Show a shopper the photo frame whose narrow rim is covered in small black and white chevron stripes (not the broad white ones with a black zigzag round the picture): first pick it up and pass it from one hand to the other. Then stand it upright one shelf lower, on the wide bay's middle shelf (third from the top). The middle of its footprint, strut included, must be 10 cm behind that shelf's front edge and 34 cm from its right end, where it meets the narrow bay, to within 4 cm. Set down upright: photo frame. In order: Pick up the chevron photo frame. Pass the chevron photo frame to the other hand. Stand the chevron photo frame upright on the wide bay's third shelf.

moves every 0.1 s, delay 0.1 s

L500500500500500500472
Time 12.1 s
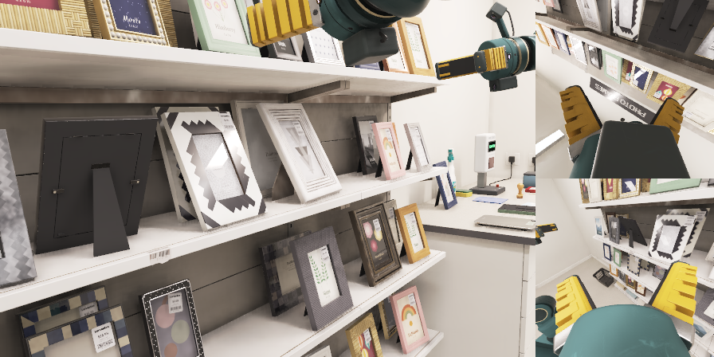C508 R583482473403517482482503598087e677482412 L514479377466514593407511464087e596493283

R498502500500499499500 L498501502498501501500
R495505500501498498500 L494502506494501504500
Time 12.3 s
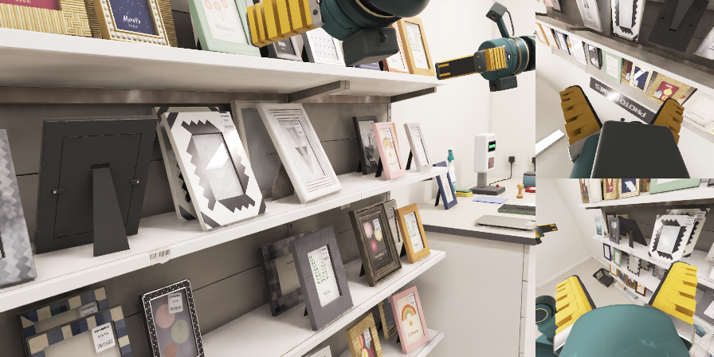C508 R583482473403517482482503598087e677482412 L514479377466514593407511464087e596493283

R488513500502497495500 L485505515487503509500
R481521500503494491500 L475507525478506515500
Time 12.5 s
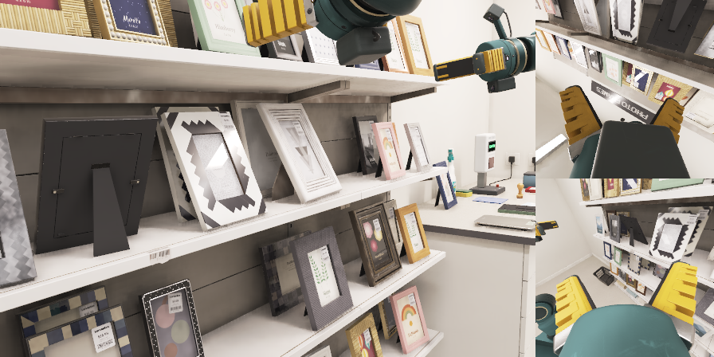C508 R582483473404519480481503598087e676481413 L512480379466518592407506465084e595491284

R474528500504492488500 L467510532471508519500
R471531501505491486500 L462512536466508522500
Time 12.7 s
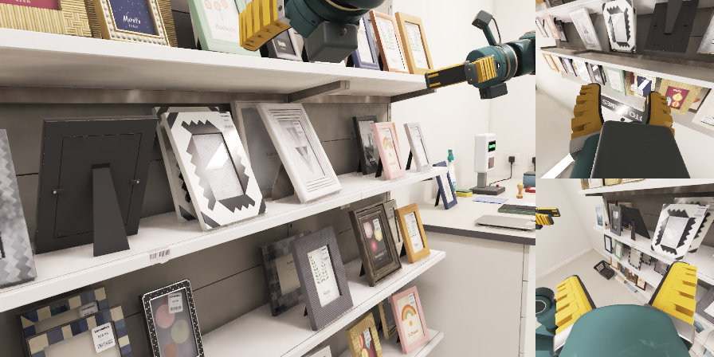C508 R578488473406526476476502597087e674480415 L506481384468531590405489470060e590486289

R471532500505491486500 L461512537465508523500
R471532500505491486500 L461512537466509524500
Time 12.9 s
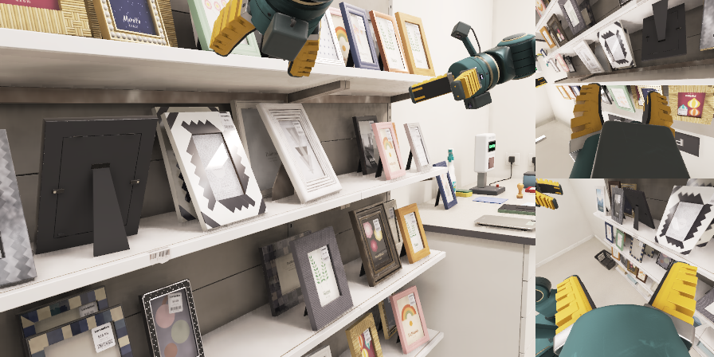C508 R572495473411536472470501595087e669478419 L498484392467548582407468481060e582479298

R473530500504491487500 L461512537471509523500
R476527500504492488500 L460511537477508522500
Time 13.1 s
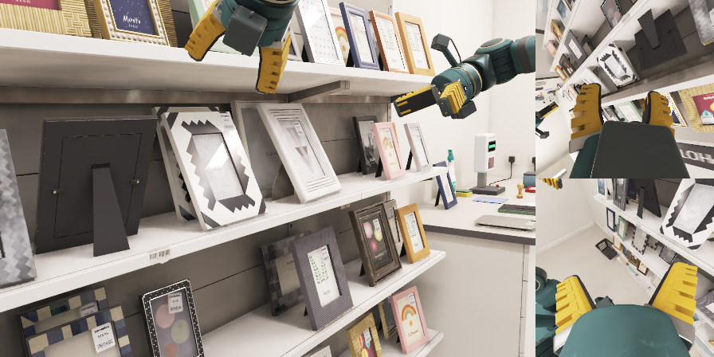C508 R566502473417546468464501593087e664476424 L490486399464560571413450498060e572474307

R480523499503494490500 L461511538483507521500
R482520499503495491500 L461510538489508521500
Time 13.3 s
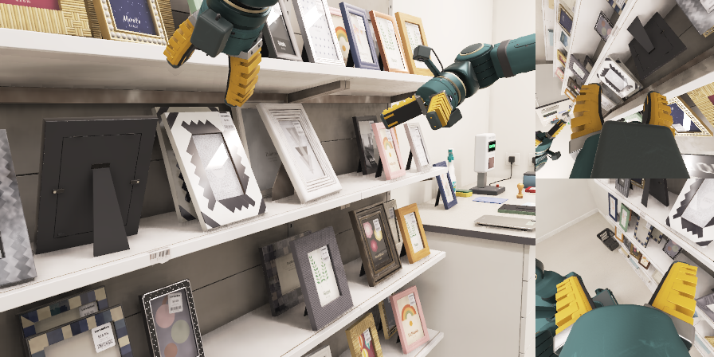C508 R561507473423553464459501591087e658474429 L481489407458565563421439511060e563471315

R483518500503495492500 L461511538492509520500
R484517500503495493500 L461511538494508519500
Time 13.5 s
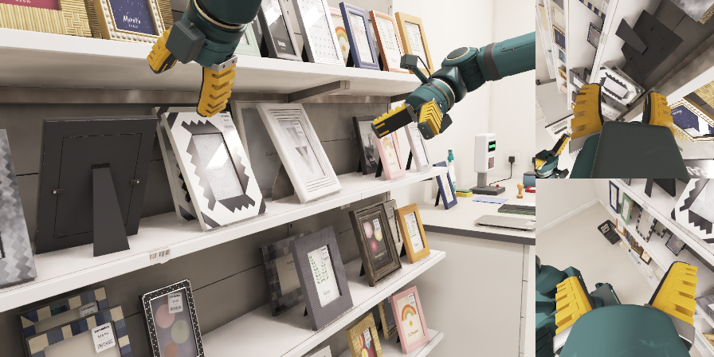C508 R557511472428558463456502590087e654473432 L473491414453564561432430521060e553471320

R485516499503495493500 L462511538494508518500
R488514500502496494500 L463510536494508517500
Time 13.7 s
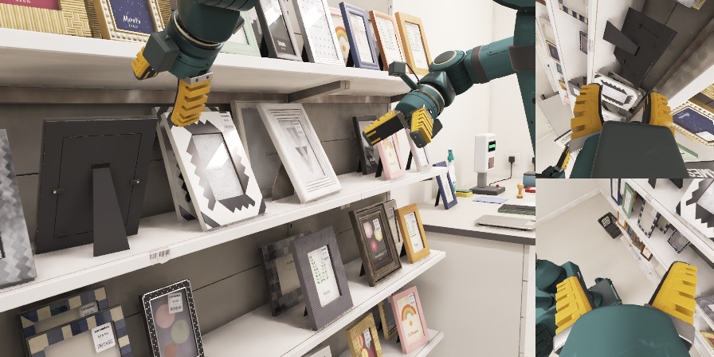C508 R554514472432563462453503588087e651473435 L465493422449561561442423528060e544472325

R491510500501497496500 L465509533495507514500
R495505500501499498500 L468508529497505511500
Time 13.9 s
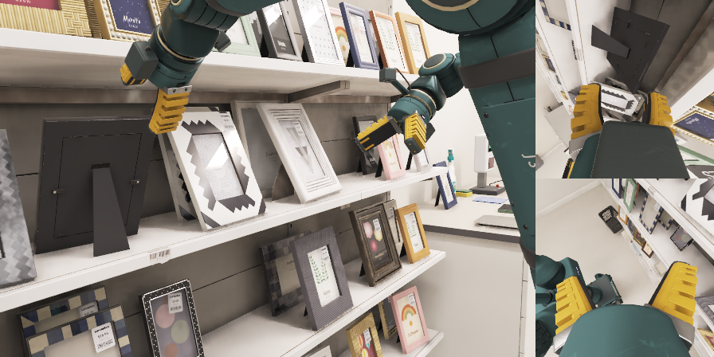C508 R552517472436566461450503587087e647473437 L457495429446558561453419535060e536474331

L476505522499503508500
L485503513499502505500
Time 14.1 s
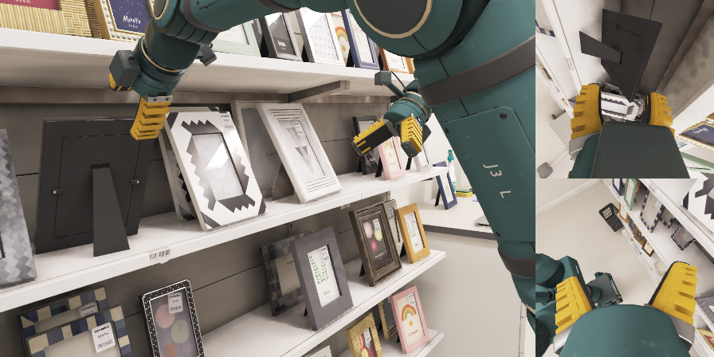C508 R551518472437567461450503586087e646473438 L450497435444556561460417539060e530477336

L494501506500501503500
L498500502
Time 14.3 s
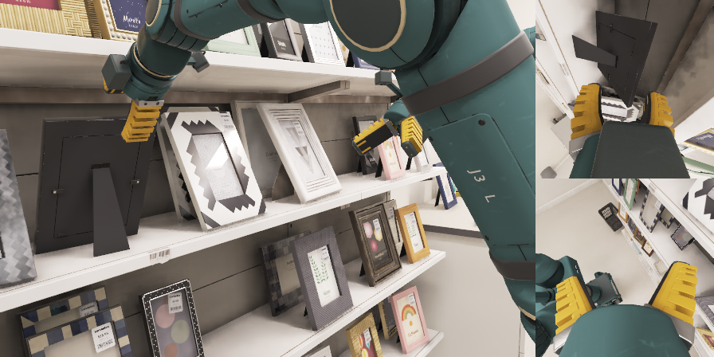C508 R551518472437567461450503586087e646473438 L448498437443555561463416540060e526478339

L500500501
hold
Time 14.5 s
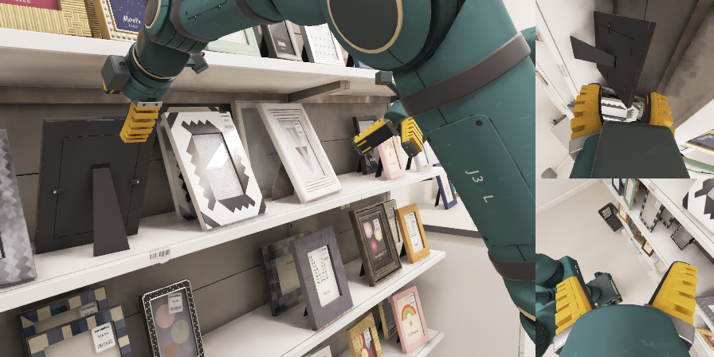C508 R551518472437567461450503587087e646473438 L447498437443554562463416540060e526479339

hold
L499500501
L497501503
L492503508
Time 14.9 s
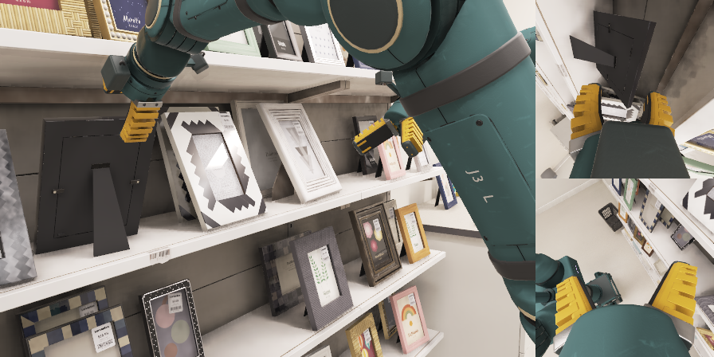C508 R551518472437567461450503587087e646473438 L447498437443554562463416539060e526479340

L486506515
L481508521
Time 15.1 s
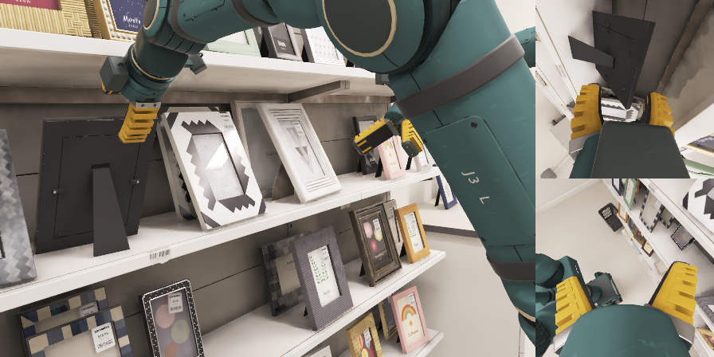C508 R551518472437567461450503587087e646473438 L446498438443554562463416539060e524479341

L480509522500499500500
L483509519
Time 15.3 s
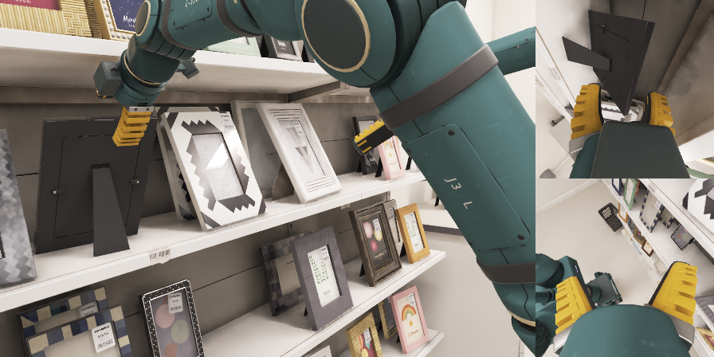C508 R551518472437567461450503587087e646473438 L442500442443554562463416540060e521482345

L486508516
L488508514
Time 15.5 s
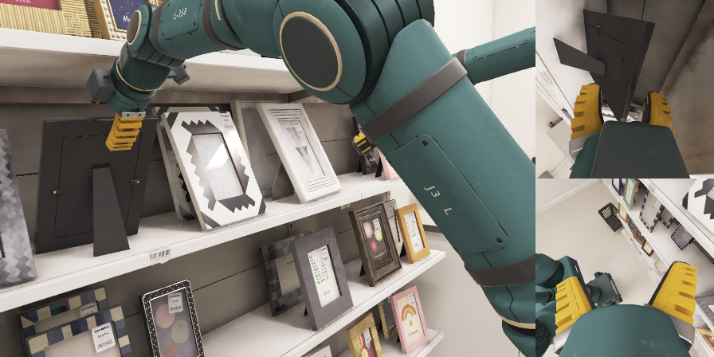C508 R551518472437567461450503587087e646473438 L438502447442554561463416539060e517484350

L489508512
L489508511
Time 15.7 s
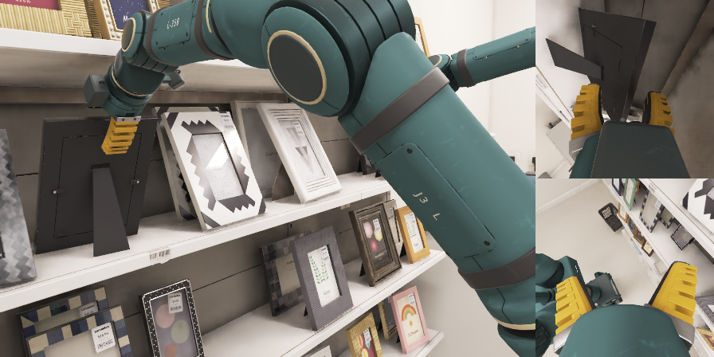C508 R551518472437567461450503587087e646473438 L436503450442554561463416539060e515487353

L490507511
L492506509
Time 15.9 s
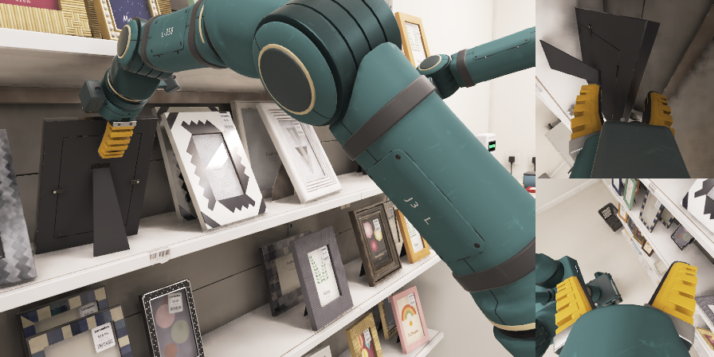C508 R551518472437567461450503587087e646473438 L433505452442554561463416539060e513489356

L495504506
hold
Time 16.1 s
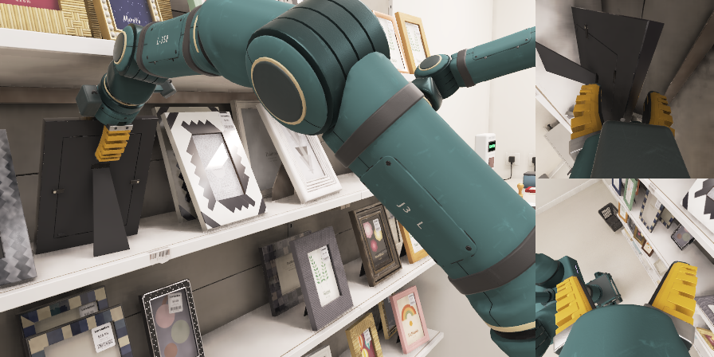C508 R551518472437567461450503587087e646473438 L431506454442554561463416539060e512490358

hold
R500500500500499500460 L500500500500500500460
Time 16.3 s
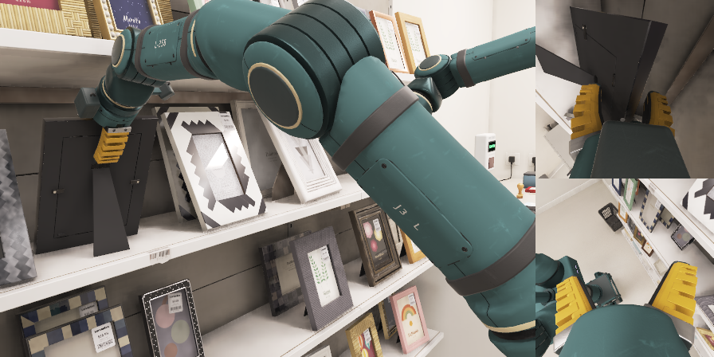C508 R551518472437567461450503587087e646473438 L431507454442554561463416539060e511491359

R500501500500499500460 L500500500500500500460
R499501500500500500460 L500500501500500500460
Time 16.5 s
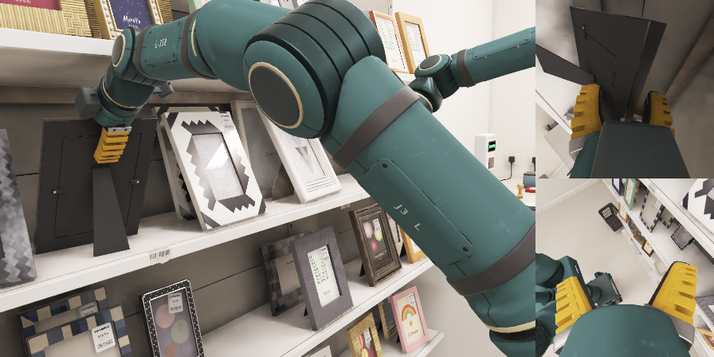C508 R551518472437567461450503586087e646473438 L431507454442554561463416539060e511491359

R500500500
R500499500500500500461 L500499500500500500460
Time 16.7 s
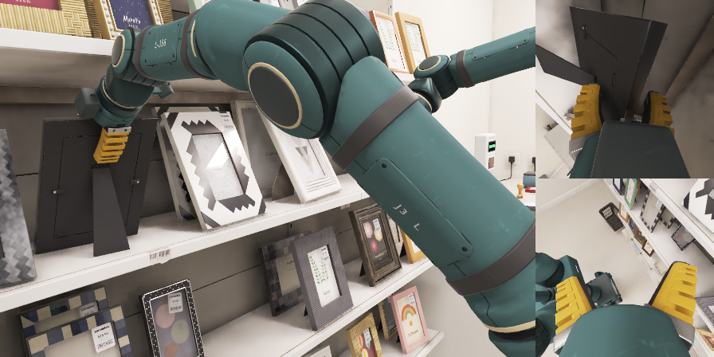C508 R551518472437567461449503586086e646473438 L431507454442554561463416539054e511491359

L500498500501500500465
hold
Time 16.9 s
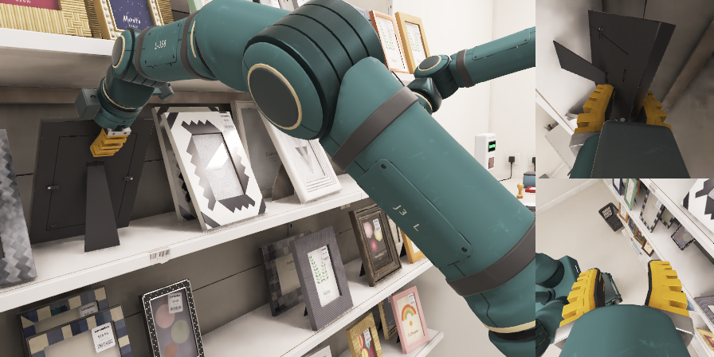C508 R551518472437567460449503586049e646473438 L431507454442554561463416539023e511491359

hold
hold
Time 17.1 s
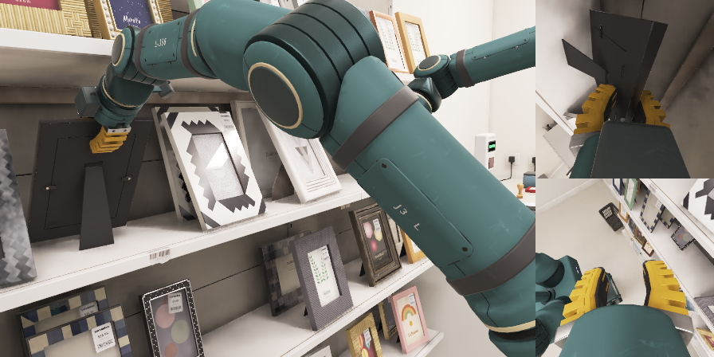C508 R551518472437567460449503586048e646473438 L431506454442554561463416539022e511491359

hold
hold
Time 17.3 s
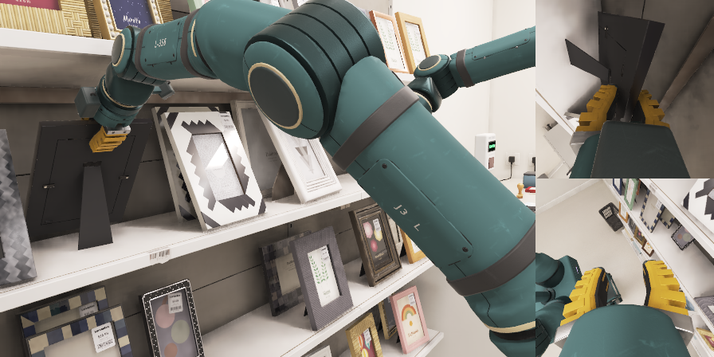C508 R551518472437567460449503586048e646473438 L431507454442554561462416539015e511491359

L500500499
L502499498
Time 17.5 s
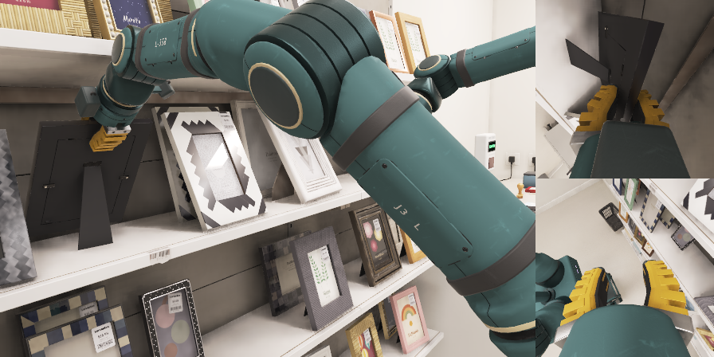C508 R551518472437567461449503586048e646473438 L431507454443555561462416539014e511491359

L506496494
L510491489
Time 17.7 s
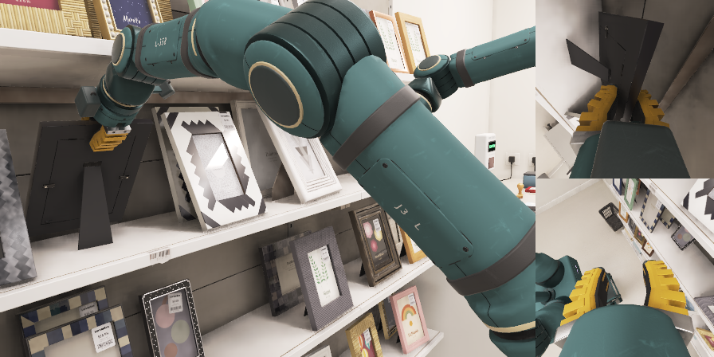C508 R551518472437567460449503586048e646473438 L431507454443555561462416539014e512491358

R501500499 L514486484
L517484482
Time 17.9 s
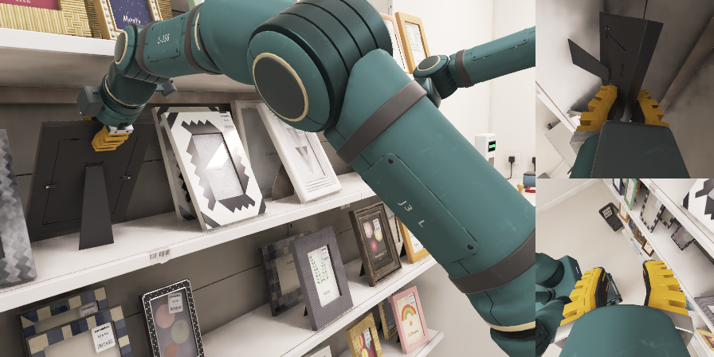C508 R550518472437567460449503586048e646473438 L433506452443555561462416540014e513489356

L519484481499500500500
L521486480497500497500
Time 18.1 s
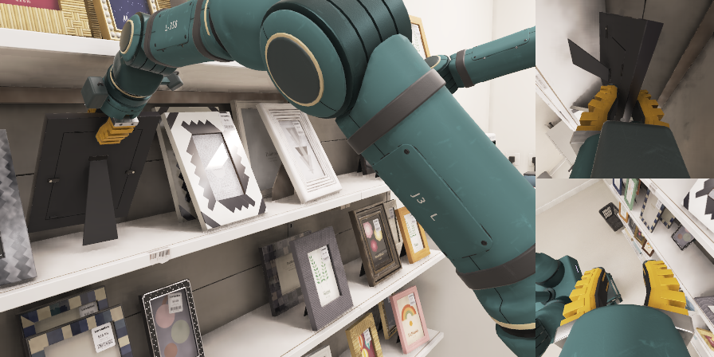C508 R551518472437567460449503586048e646473438 L437503448443555561462416539014e516486352

L526489478492500493500
L531493475487500489500
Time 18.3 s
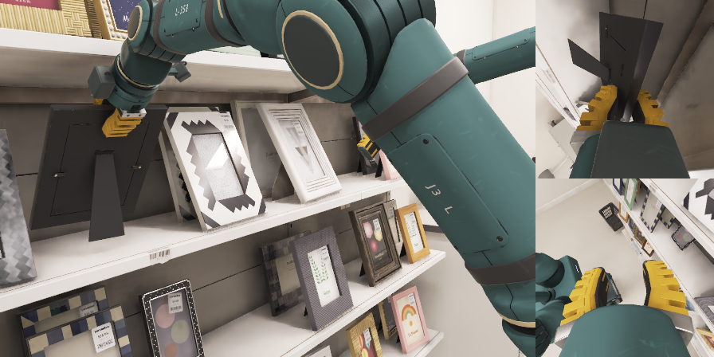C508 R551518472437567460449503586048e646473438 L441500445444557560460418542014e519483349

L536495474484501486500
L538496474482501484500
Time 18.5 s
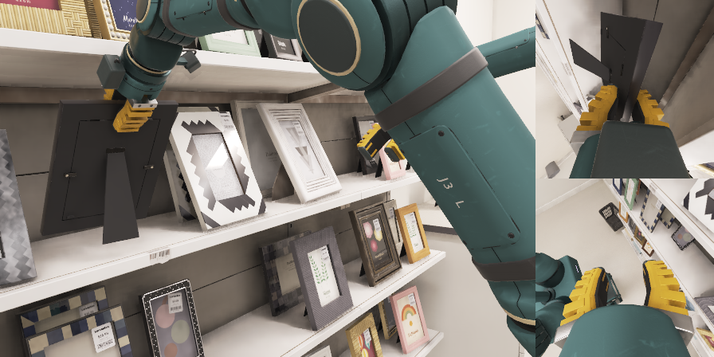C508 R551518472437567460449503586048e646473438 L447499440449567554454425548013e522481347

L537497477481504485500
L536499479480509485500
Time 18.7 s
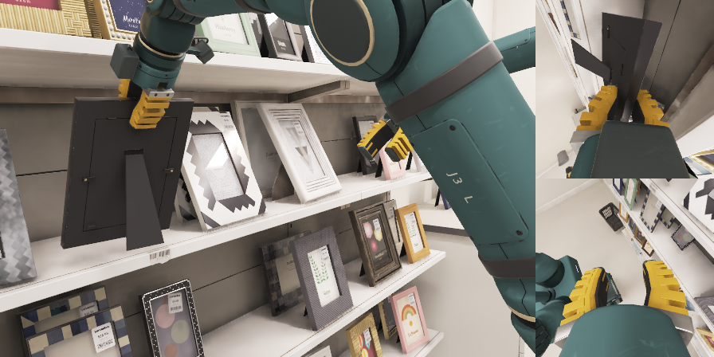C508 R551518472437567460449503586048e646473438 L455499435457578546447437557013e524480346

L533501483480515487500
L530503487480521488500
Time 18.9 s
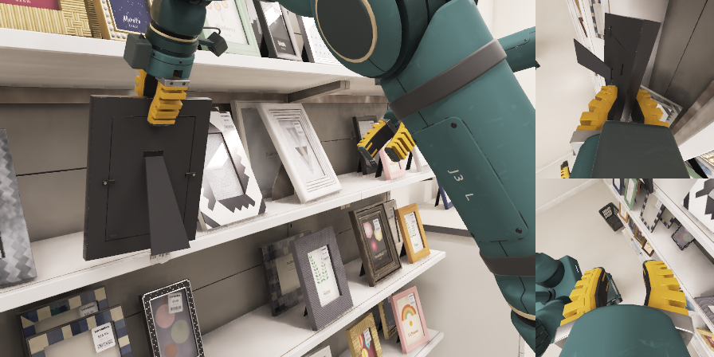C508 R551518472437567460449503586048e646473438 L462498430468588536444452568012e525479347

L527505491481526490500e489508513
L524507495483528491500
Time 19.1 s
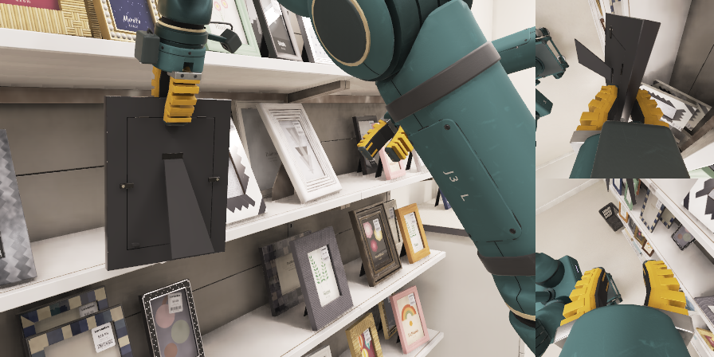C508 R551518472437567461449503586048e646473438 L468499427480594527451467580012e524480349

R499501500 L520509498486530495500
R497503500499499501500 L516511502490532498500
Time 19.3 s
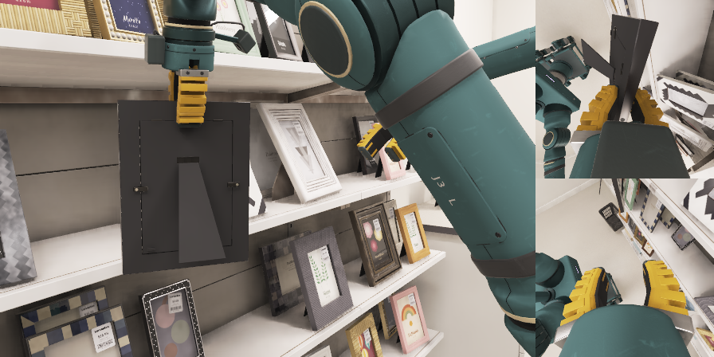C508 R551518472437567461449503586048e646473438 L473501426491598519466480592011e522482351

R494507500497498504500 L513513505492535500500
R489512500494497507500 L510513507494535500500
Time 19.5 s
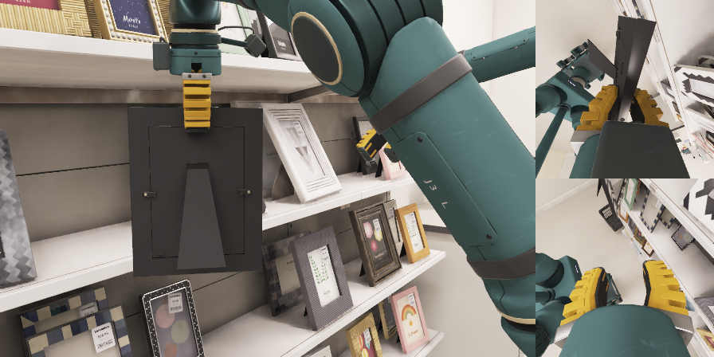C508 R550518472437566460449503586048e645473438 L477503427496599513488487598011e521483353

R485516500493496509500 L510513508495535501500
R484518500492495509500 L510513508495533501500
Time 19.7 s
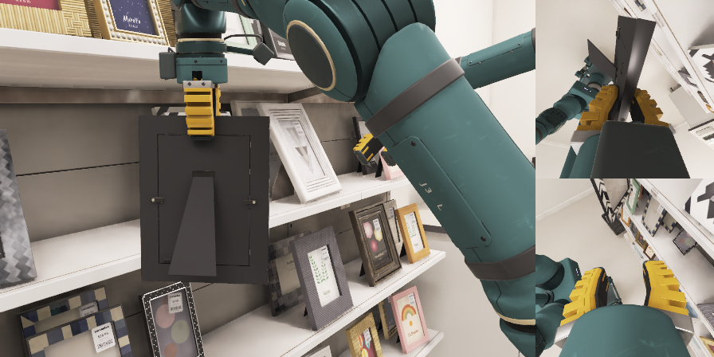C508 R548521472435562456447504585048e643473440 L479506428499600509513492599011e519484354

R484518499492494510500 L510512507495534501500
R483518499492494511500 L510512507496534501500
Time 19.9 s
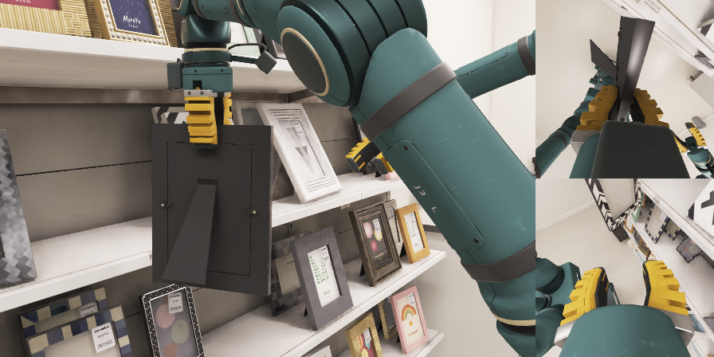C508 R545524472433555451444505583048e639473444 L481509430500600505536495593011e519484355

R483519500492495511500 L510513508497534501500
R483519500491495510500 L511513508498534501500e493506502
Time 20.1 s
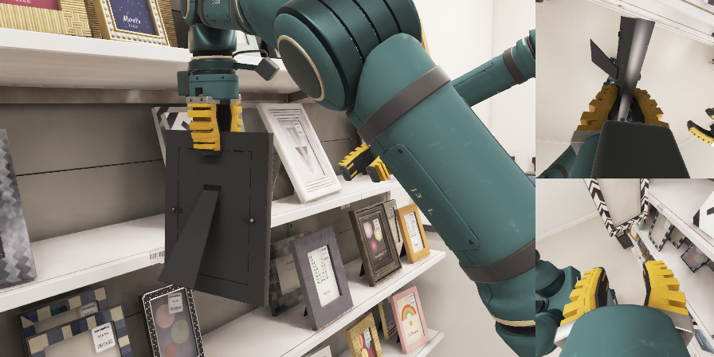C508 R541528472431547445440506580048e634474447 L483512431500600502558498582011e518485356

R483518500491494510500 L511513508498534500500
R483518499492494511500 L511515508499535500500
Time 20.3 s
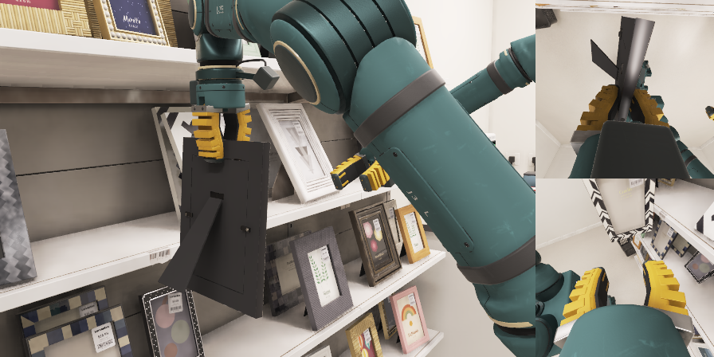C508 R538532472430539440437506577048e629476452 L485515433500600501576500565011e517486357

R482519499492495511500 L511515508499535500500
R483519500492495510500 L511514508500534500500
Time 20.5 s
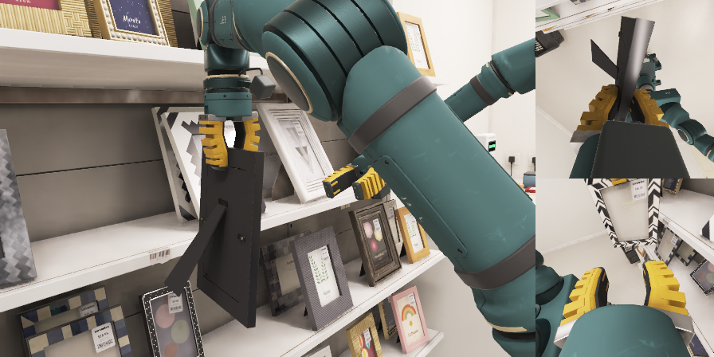C508 R534536471431529434433506574048e623478456 L487518435500600500590500544011e515487357

R483518499492494510500 L512513508500534500500
R483518500492494510500 L511514509500534500500
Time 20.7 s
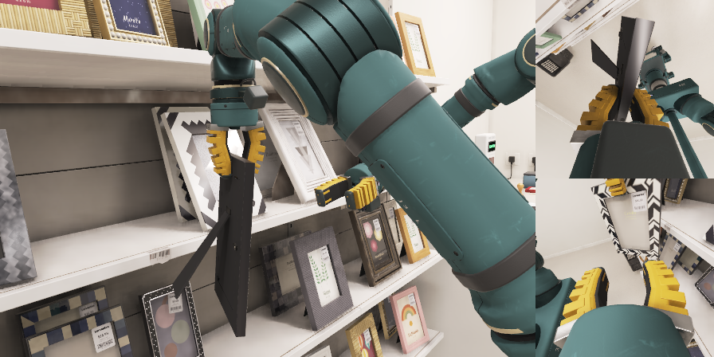C508 R530540471431521430430505571048e618482461 L489521436500600500598500521011e514488357

R483518500491495511500 L511515508500535500500
R484518500491495510500 L511514508500534500500
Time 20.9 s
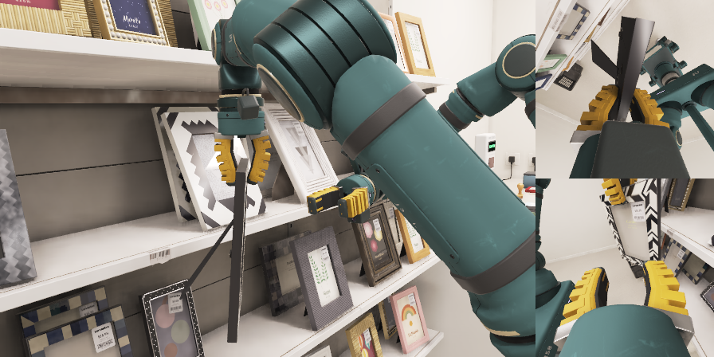C508 R527543471434512426426504567048e612486466 L492525438500600500600500496011e513489358

R484518499492495510500 L511513507500533500500e491509504
R485517499493495509500 L510512508500531500500
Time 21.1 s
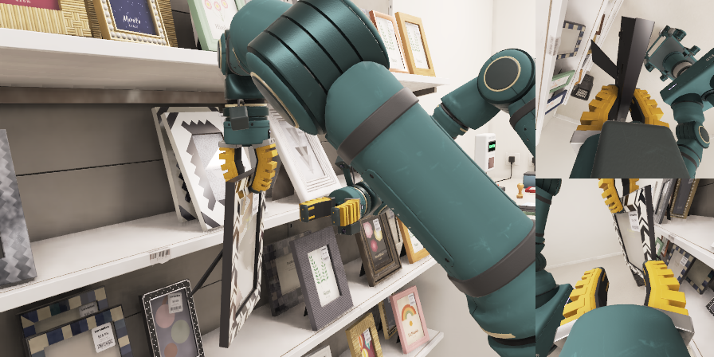C508 R523547471436502423424503564048e607491471 L494528440500600500596500472011e512490358

R487514499494496508500 L507510506500525501500
R492508500496497505500 L505506504500516501500
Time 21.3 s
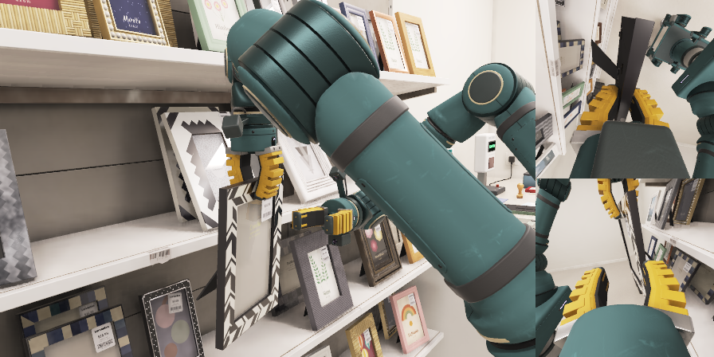C508 R520551471439494421421501561048e602496475 L496531442501600500587499451011e510493359

R497504499 L504501501500508500500
R500501499499500501500
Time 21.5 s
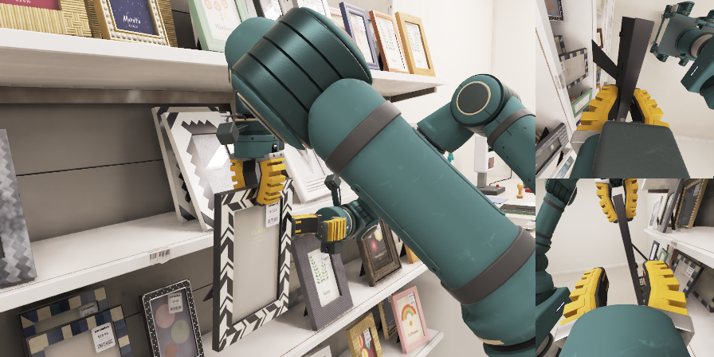C508 R518553471441489420420500559048e599500477 L496533443500600500580500440011e509493360

hold
hold
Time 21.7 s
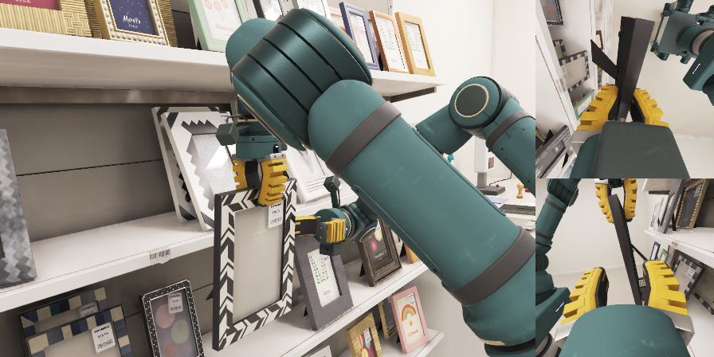C508 R518553471441488420419500559048e598500477 L497533443500600500578500438011e509493360

R500500500
R498501499501500501500
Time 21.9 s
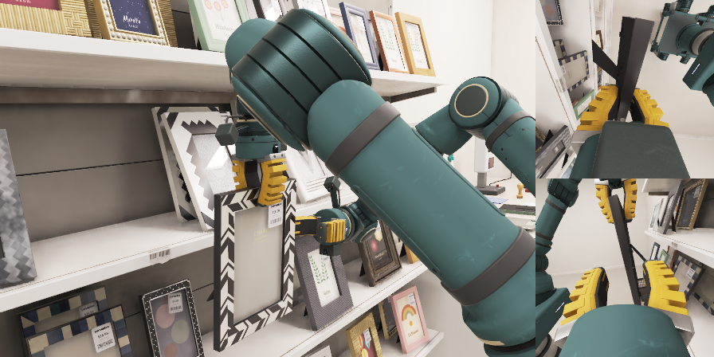C508 R518553471441487420419500559048e598500477 L497533443500600500578499438011e509493360

R494501497502500503500
R485502491502499505500
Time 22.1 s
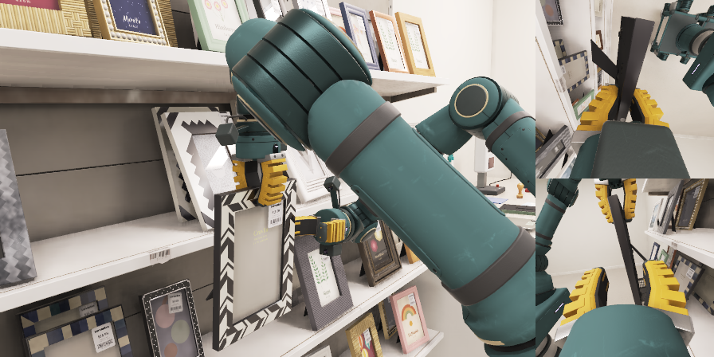C508 R518553471441488420420499559048e598501477 L497533443500600500579499438011e509493360

R478501485503499506500
R474499476502499505500
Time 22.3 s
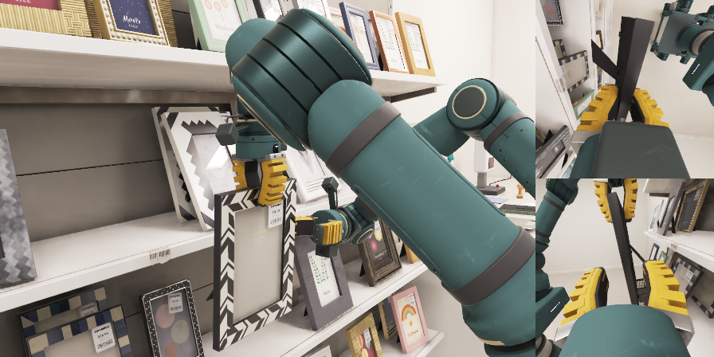C508 R515553469442487420419496559048e596502477 L497533443500600500579499438011e509493360

R475496471
R479495470
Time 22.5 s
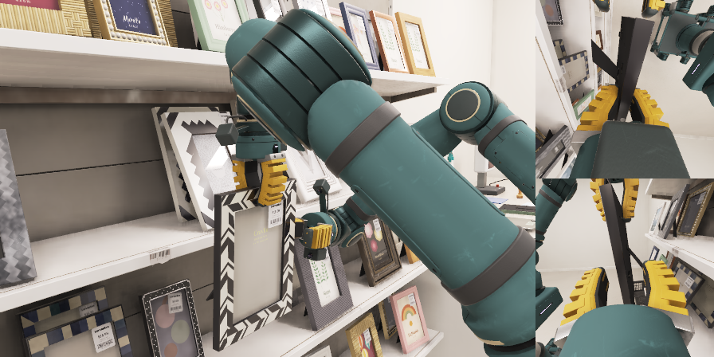C508 R510553465443486419419491558048e593503477 L497533443500600500579499438011e509493360

R481495473e488495489
R485496480
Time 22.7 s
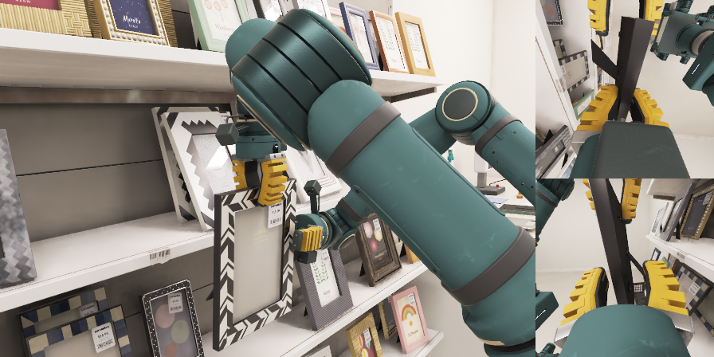C508 R505552458443485419419491558048e591502475 L497533443500600500579499438011e509493360

R489497485
R494498491
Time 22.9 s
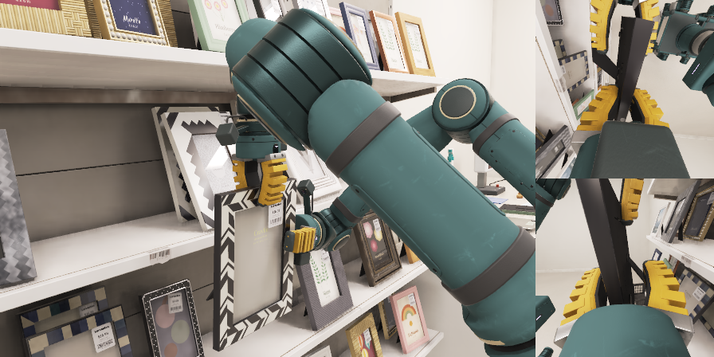C508 R502552454443485419419491558048e588501473 L497533443500600500579499438011e509493360

R498499495
hold
